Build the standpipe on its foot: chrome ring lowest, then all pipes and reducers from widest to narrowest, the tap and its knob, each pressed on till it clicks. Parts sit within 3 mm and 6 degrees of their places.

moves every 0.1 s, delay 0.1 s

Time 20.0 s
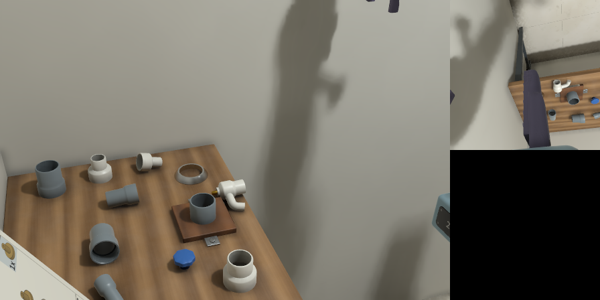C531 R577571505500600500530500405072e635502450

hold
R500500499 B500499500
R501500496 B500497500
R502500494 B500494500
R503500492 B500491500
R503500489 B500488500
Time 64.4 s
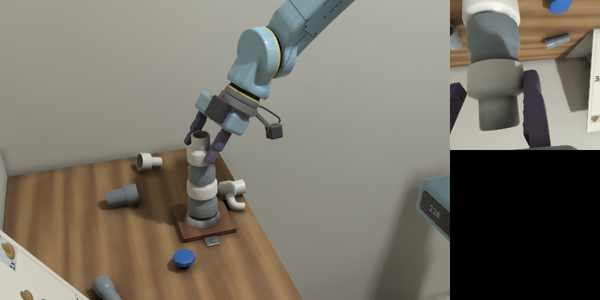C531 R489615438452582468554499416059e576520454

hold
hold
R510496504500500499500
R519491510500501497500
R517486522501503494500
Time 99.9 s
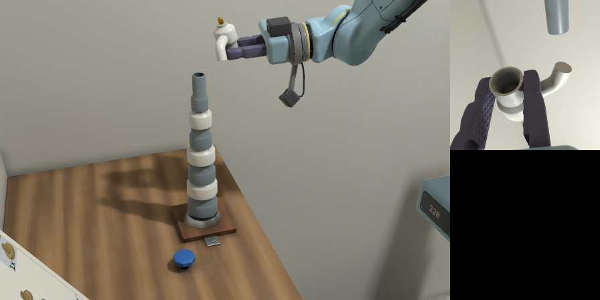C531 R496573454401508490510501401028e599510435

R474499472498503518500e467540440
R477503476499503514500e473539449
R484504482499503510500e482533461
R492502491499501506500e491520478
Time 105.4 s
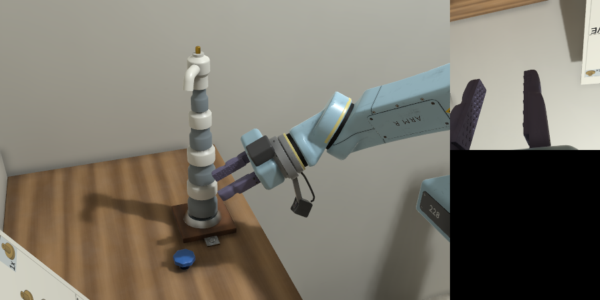C531 R494615412416551483522504403039e595547381

R487540498503497483500
R487540499503496483500
R487538499503496483500e467505522
R490529500503498487500e474505518
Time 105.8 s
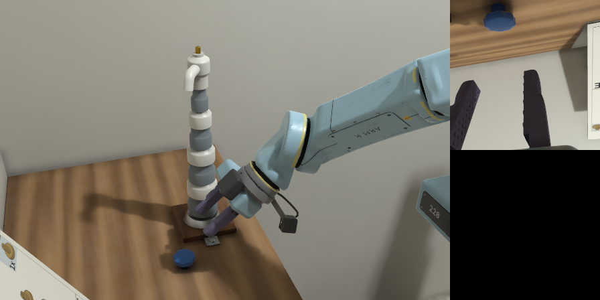C531 R488633410433572482528501404046e581549388

R494518500502499492500
R498509499501499496500
hold
hold
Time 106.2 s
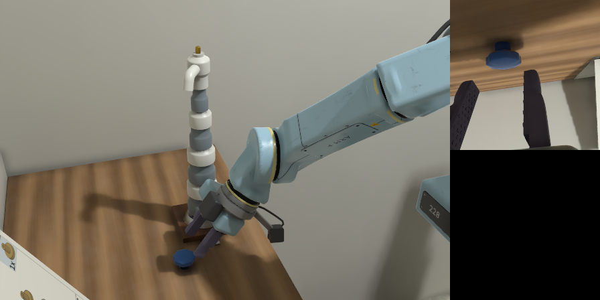C531 R485642410444581482530500405046e574551393

hold
R493511499
R486521498
R486521498
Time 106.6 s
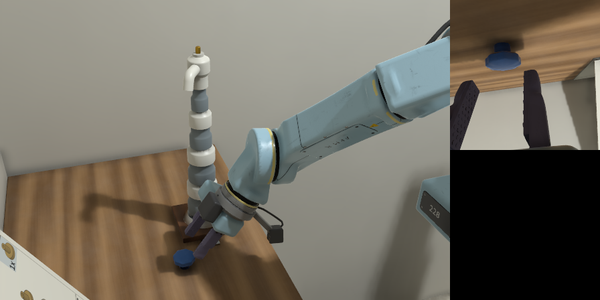C531 R484644410444581482530500405046e572552393

R491511500500500500479
R496505501
R498502501
hold
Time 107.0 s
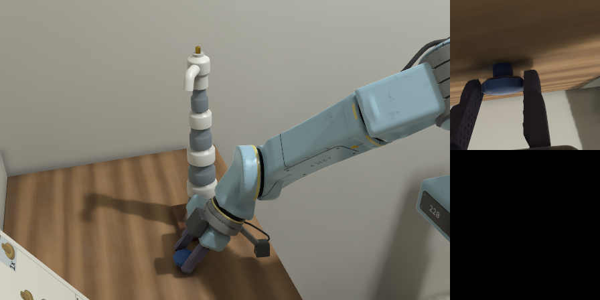C531 R480650410444581482530500405035e568559393

hold
hold
hold
R500488500
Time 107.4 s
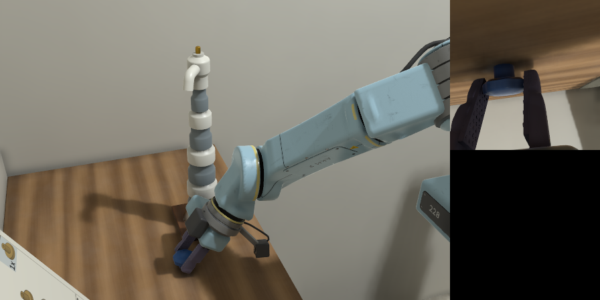C531 R480650410444581482530500405034e568559393

R500474500500499500500
R503460499500498500500
R505453498500498500500
R509450496500497500500
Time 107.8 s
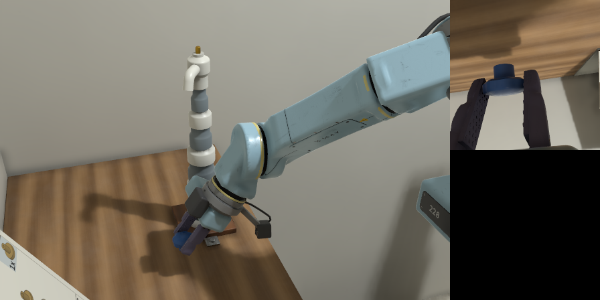C531 R481637409444581481532500405034e571551396

R512451495500496499500
R517453493500496499500e528469508
R521454493500495500500e531471507
R524454491500494500500
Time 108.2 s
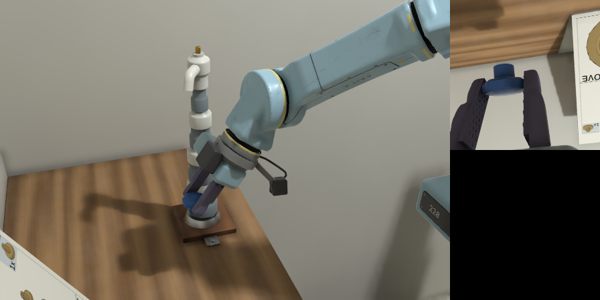C531 R487616407446581478537500407034e582536400

R524455492500494500500
R523455495500495500500
R520454498500495500500e530477515
R517452504500496499500e527480516
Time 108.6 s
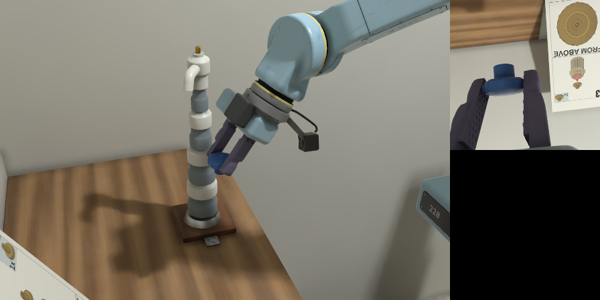C531 R497596404447581474545500411034e597523406

R514451509500497499500e523482518
R510451514499498500500e519483520
R506454518500498500500e513486521
R501457524500498500500e506489521
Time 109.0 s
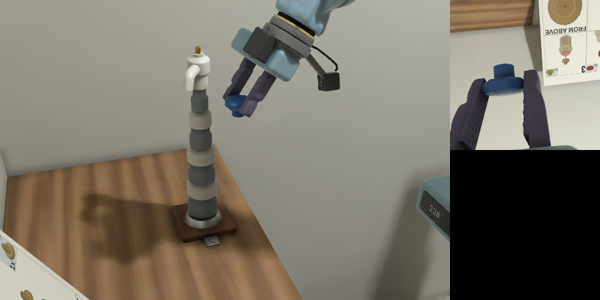C531 R503574409448581471548500412034e607515414

R495460530
R487470537500498500500
R480483540500497500500
R473495542500497500500
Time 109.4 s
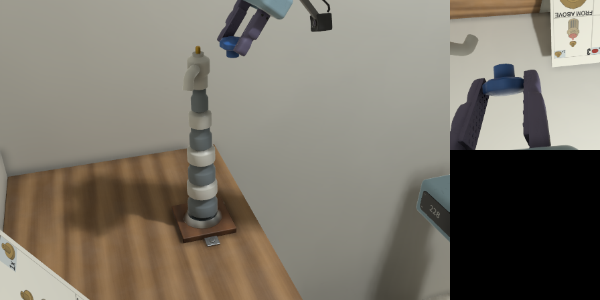C531 R499559423450581470551500414034e607511423

R471503540500498500500e462512509
R477506530500499500500
R485505519500499500500
R493502509
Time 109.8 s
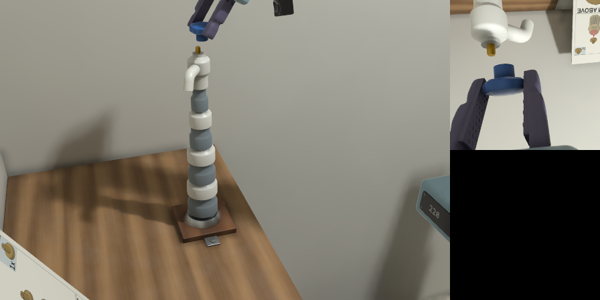C531 R489560438451581469554500416034e592515428

hold
hold
hold
R500504500501500502500
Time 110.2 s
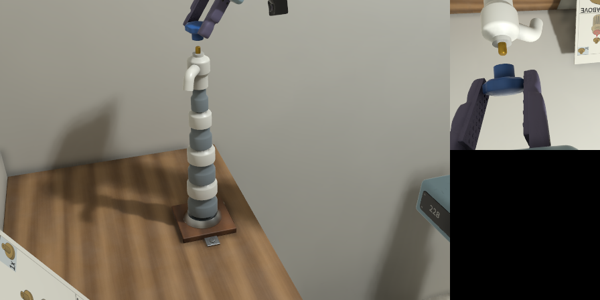C531 R487561439451581468554500416034e590516429

R500508499501500503500
R501510499501500502500
R500512500
R499513499
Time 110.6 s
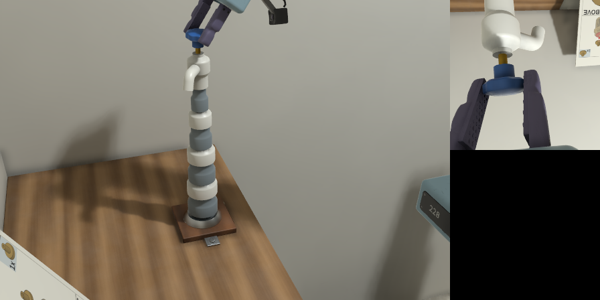C531 R487564439449580470554503416034e591516428

R498514499499500499500
R499511499
R498512499
R498512498
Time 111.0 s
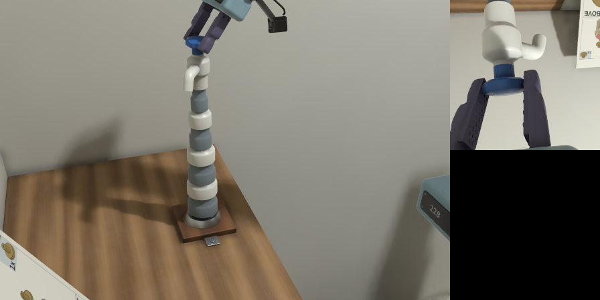C531 R487566439448579469554502416034e590516428

hold
R498512498500500497500
hold
hold
R499505500500500499500
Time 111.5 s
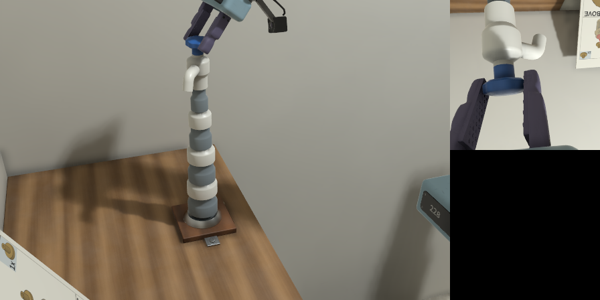C531 R487566439448580469554503416034e590516428

R501499501501500499500
R501498501501500500500
hold
hold
hold
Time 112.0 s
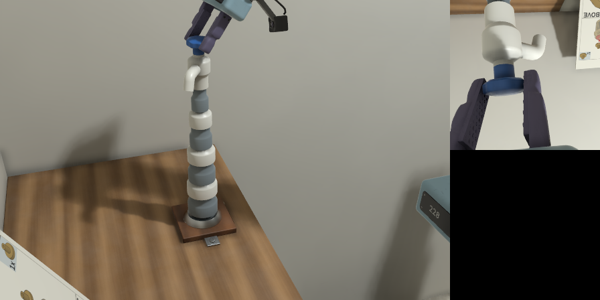C531 R488566439449580469554502416034e591516429

R500498501501500501511
hold
hold
hold
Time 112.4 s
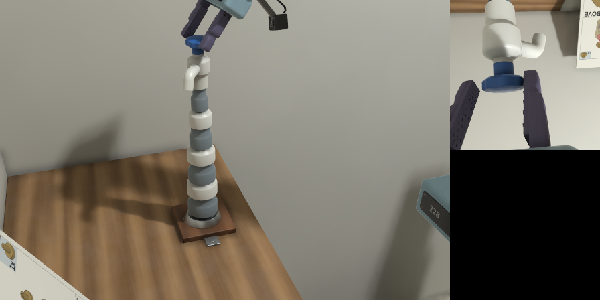C531 R488566439448580469554503416045e591516429

hold
R501500498e501501495
R503499496
R508492499
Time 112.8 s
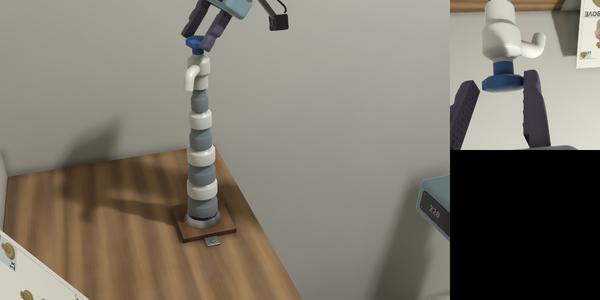C531 R488566439448580470554503416045e591516428

R514482507
R520470512
R522466512500500500527
R519471511
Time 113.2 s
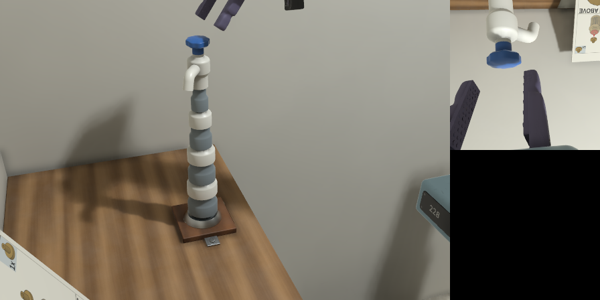C531 R495556442448580470554503416046e598512431

R513481507
R505491503500500499500
R501497501
hold
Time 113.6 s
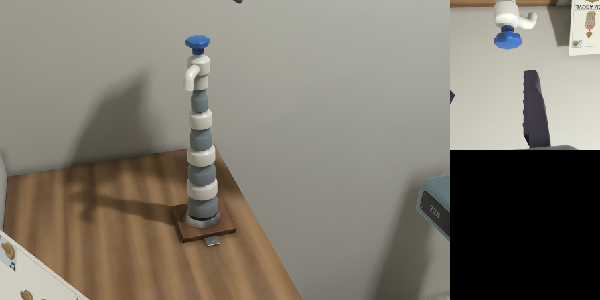C531 R499549445448580470554503416072e604509435

hold
hold
hold
hold
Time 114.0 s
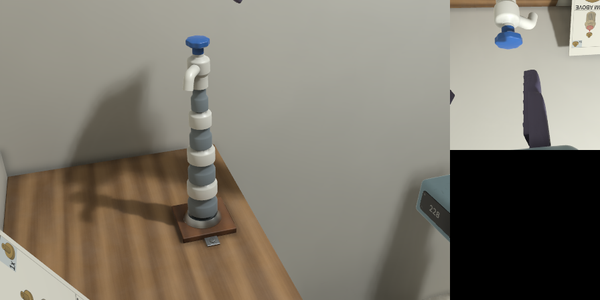C531 R499549445448580470554503416072e604509435

hold
hold
hold
hold
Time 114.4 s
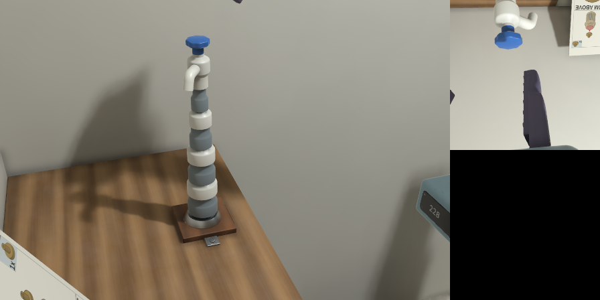C531 R499549445448580470554503416072e604509435

done
